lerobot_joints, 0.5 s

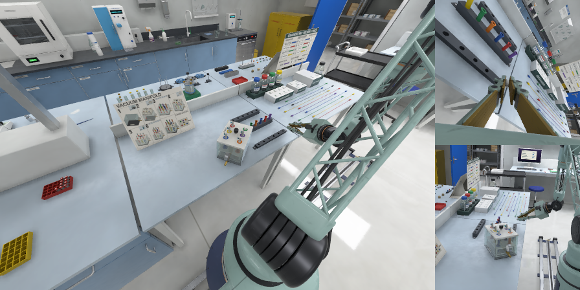R joints 80 48 129 116 57 -47, 409 -654 86, 81 -25 -52, 20 -73 66, 10. Torso joints 159. Base. Head -33 48. Camera 47 168 727, 57 -36 -74, -54 -84 0
{"j1.pos": 79.7, "j2.pos": 47.7, "j3.pos": 129.5, "j4.pos": 115.7, "j5.pos": 57.1, "j6.pos": -47.4, "grip.pos": 6, "t1.pos": 158.6, "forward.pos": 0.0, "left.pos": 0.0, "turn_left.pos": 0.0, "pan.pos": -32.5, "tilt.pos": 47.8}

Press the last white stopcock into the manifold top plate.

{"j1.pos": 79.1, "j2.pos": 45.6, "j3.pos": 125.1, "j4.pos": 104.3, "j5.pos": 50.5, "j6.pos": -59.3, "grip.pos": 0, "t1.pos": 158.6, "forward.pos": 0.0, "left.pos": -0.1, "turn_left.pos": 0.0, "pan.pos": -32.5, "tilt.pos": 47.8}
